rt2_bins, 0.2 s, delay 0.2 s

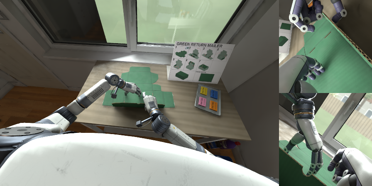R 422 32 805, 48 28 -83, 77 31 56, 28, tips 16 17 107, 16 76 107, 6 44 75, -10 40 66, -21 39 60. L 487 131 754, 13 -1 -99, -13 99 -3, 89, tips 10 6 124, 18 -98 125, 3 -99 125, -12 -94 122, -27 -95 107. Base. Head 10 57. Camera 114 12 1376, 54 9 -84, 17 -99 0

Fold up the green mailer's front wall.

0 144 124 119 117 140 107 184 128 128 128 128 128 128 128 128 128 128 128 128 128 128 128 128 128 128 128 128 128 22 127 129 128 128 127 128 128 128 128 128 128 128 128 128 128 128 128 128 128 128
